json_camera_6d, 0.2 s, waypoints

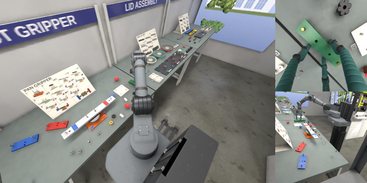R -2 -88 1081, 0 64 77, -57 63 -53, 76. Base. Camera 793, 0 -64 -77
{"arm": {"position": [-0.002, -0.088, 1.081], "rotation": [0.820, 0.436, -0.370, -0.572, 0.630, -0.525], "gripper": 0.076}, "base": [0.000, 0.000, 0.000]}

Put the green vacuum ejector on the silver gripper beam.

{"arm": {"position": [-0.002, -0.087, 1.080], "rotation": [0.820, 0.439, -0.367, -0.572, 0.634, -0.521], "gripper": 0.052}, "base": [0.000, 0.000, 0.000]}
